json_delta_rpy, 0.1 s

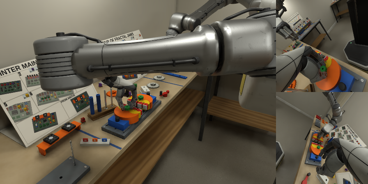R 500 -199 183, 0 0 -100, 34 94 0, 34, tips 14 25 134, 25 76 135, 7 76 135, -11 44 71. L 541 61 80, 1 -1 -100, 43 90 -1, 16, tips 16 -33 134, 25 -67 135, 7 -66 135, -11 -47 60. Base. Camera 98 682 533, 47 -76 -45, -85 -53 0

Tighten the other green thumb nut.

{"left": {"position": {"x": 0.5, "y": -0.4, "z": 0.3}, "rotation": {"roll": -0.1, "pitch": -0.1, "yaw": -9.5}, "grip": 0.01}}
